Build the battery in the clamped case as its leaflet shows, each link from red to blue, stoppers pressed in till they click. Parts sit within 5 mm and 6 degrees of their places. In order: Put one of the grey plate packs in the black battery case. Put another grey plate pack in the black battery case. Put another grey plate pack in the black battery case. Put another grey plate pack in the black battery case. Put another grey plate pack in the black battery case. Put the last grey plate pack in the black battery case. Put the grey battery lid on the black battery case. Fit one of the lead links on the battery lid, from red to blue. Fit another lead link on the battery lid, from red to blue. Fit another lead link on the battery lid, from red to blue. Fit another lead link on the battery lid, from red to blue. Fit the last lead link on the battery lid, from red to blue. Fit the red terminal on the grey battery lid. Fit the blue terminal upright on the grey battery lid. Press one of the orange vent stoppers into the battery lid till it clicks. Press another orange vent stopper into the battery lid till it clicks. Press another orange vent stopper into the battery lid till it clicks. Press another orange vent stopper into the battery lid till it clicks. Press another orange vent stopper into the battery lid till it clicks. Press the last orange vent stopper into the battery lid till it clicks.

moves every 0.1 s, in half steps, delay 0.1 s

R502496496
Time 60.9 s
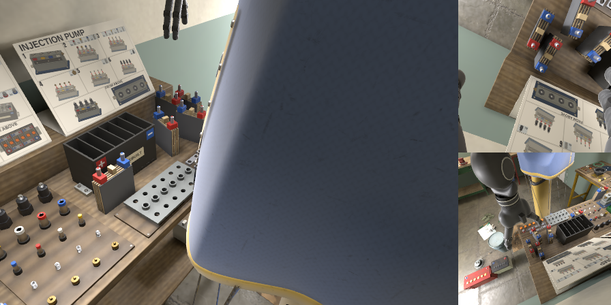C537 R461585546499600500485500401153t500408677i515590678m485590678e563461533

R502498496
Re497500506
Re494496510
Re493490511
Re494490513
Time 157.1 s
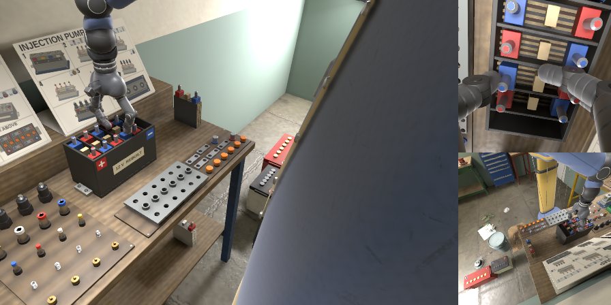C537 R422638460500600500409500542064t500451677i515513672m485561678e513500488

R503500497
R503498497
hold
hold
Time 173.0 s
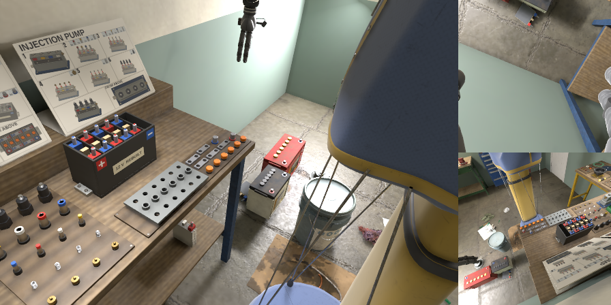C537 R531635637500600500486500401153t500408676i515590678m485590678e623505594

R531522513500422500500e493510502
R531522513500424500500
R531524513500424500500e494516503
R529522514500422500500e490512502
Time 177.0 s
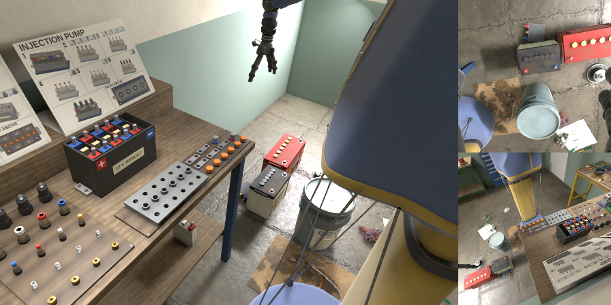C537 R557669650500600500570500572153t500408676i515590678m485590678e632525593

R503560500e479554502
R501554501e482552502
R501548501e484550502
R504546501e484548502
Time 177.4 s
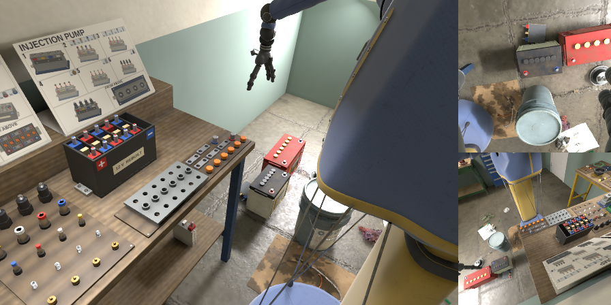C537 R557681650500600500570500572153t500408676i515590678m485590678e632536594

R503550500e483548500
R503552500e482550502
R501550501e482550502
R501546501e484548502
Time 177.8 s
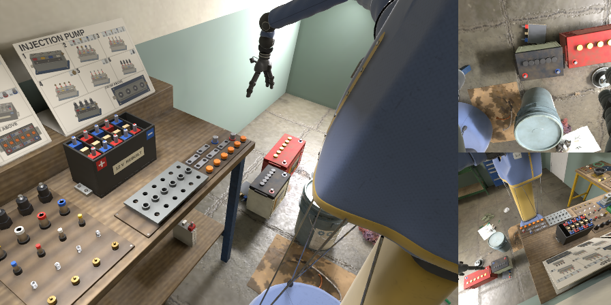C537 R557691650500600500570500572153t500408676i515590678m485590678e631546594

R501548501e484548502
R503550500e484550502
R503550500e484550502
R503552500e483550500
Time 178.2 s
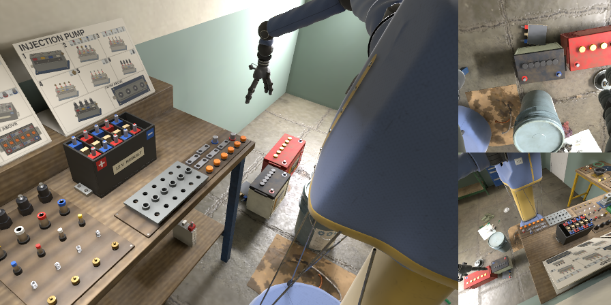C537 R557701650500600500570500572153t500408676i515590678m485590678e631556594

R501548501e484548502
R501548501e484550502
R501548501e484550502
R503552500e484550502
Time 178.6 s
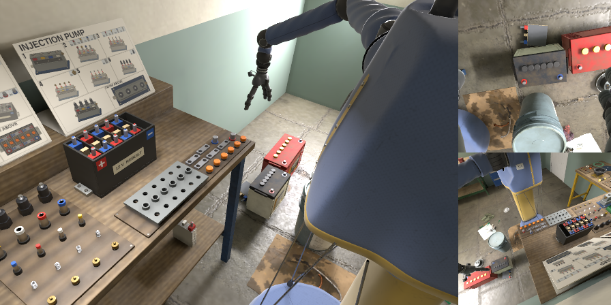C537 R557710650500600500570500572153t500408676i515590678m485590678e631566594

R503550500e484550502
R503550500e484550502
R501548501e484548502
R501548501e484548502
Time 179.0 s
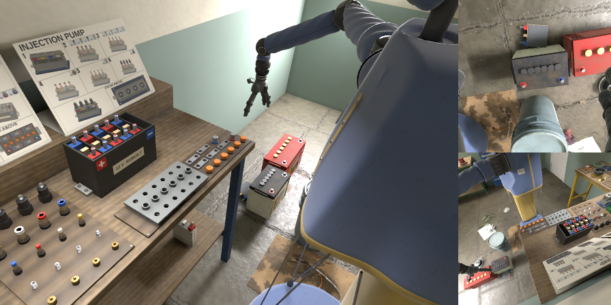C537 R557721650500600500570500572153t500408676i515590678m485590678e631576594

R501550501e484550502
R503552500e484552502
R503552500e484550502
R503550500e486550500
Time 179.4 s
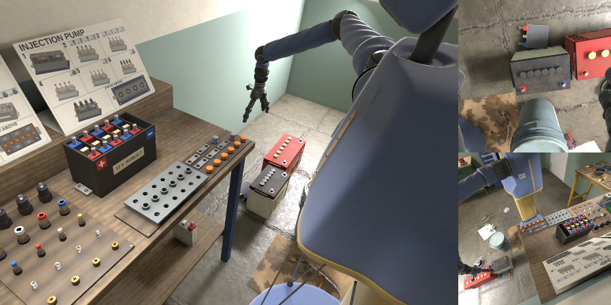C537 R557731650500600500570500572153t500408676i515590678m485590678e631586594

R500548500e486548500
R500548500e486548500
R501548501e486550500
R503552500e486550500
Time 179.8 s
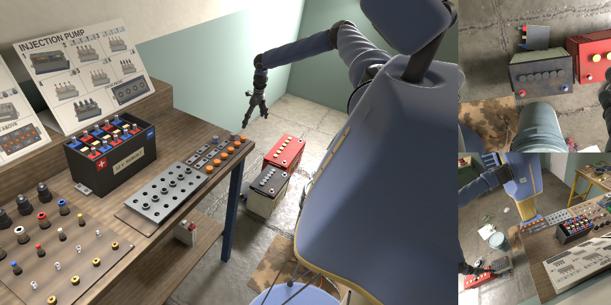C537 R557740650500600500570500572153t500408676i515590678m485590678e631596594

R503550500e487550502
R501544501e489548500
R501536501e492544500
R503530500e490534499
